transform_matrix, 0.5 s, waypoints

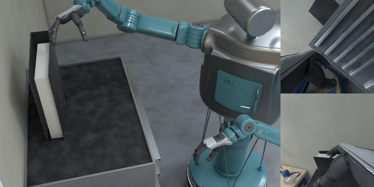R 580 -503 1317, 62 58 -53, 71 -70 6, 93, tips 15 -7 124, 21 101 125, 4 101 125. L 439 -10 821, 36 -19 -92, -72 56 -40, 47, tips 15 -16 124, 21 -78 126, 4 -78 125. Camera 1339 297 2011, -62 -42 -67, -54 84 -3
right matrix: 0.338 0.711 0.617 0.580 0.414 -0.701 0.581 -0.503 0.846 0.059 -0.531 1.317; gripper: 0.093; thumb: 0.015 -0.007 0.124; index: 0.021 0.101 0.125; middle: 0.004 0.101 0.125
left matrix: -0.589 -0.725 0.358 0.439 -0.805 0.563 -0.185 -0.010 -0.067 -0.397 -0.915 0.821; gripper: 0.047; thumb: 0.015 -0.016 0.124; index: 0.021 -0.078 0.126; middle: 0.004 -0.078 0.125

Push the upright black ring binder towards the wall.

right matrix: 0.516 0.749 0.415 0.538 0.593 -0.662 0.459 -0.467 0.618 0.009 -0.786 1.251; thumb: 0.015 -0.008 0.125; index: 0.021 0.100 0.125
left matrix: -0.589 -0.725 0.358 0.439 -0.805 0.563 -0.185 -0.010 -0.068 -0.397 -0.915 0.821; gripper: 0.048
